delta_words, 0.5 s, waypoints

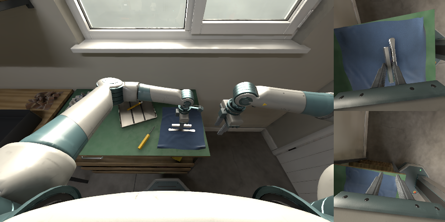R 286 546 301, 0 100 0, -1 0 -100, 46. L 95 651 382, 0 100 0, -4 0 -100, 24. Base. Head 0 52. Camera 689, 0 79 61, 100 0 0

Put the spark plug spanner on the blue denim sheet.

R right 0 L down 13 away 1 close 5 B500500500 E501500
